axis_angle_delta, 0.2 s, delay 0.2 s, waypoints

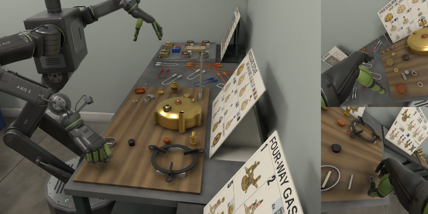R 262 -574 33, 0 0 -100, 85 -52 0, 21, tips 17 22 106, 17 71 107, 6 43 74, -10 40 66, -21 39 59. L 426 3 290, 0 0 -100, -100 0 0, 96, tips 15 12 123, 21 -106 124, 4 -106 125, -13 -107 122, -28 -104 102. Base. Camera 492 -1297 601, -2 89 -46, 100 -1 -5

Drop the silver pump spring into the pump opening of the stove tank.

right position: 0.0 0.1 -1.8; gripper: 1.5; thumb: 0.0 0.5 0.0; index: -0.1 -0.2 0.0; middle: 0.0 0.0 0.0; ring: 0.0 0.0 0.0; little: 0.0 0.0 0.0
left position: 0.0 0.0 0.0
base: 0.1 0.0 0.0
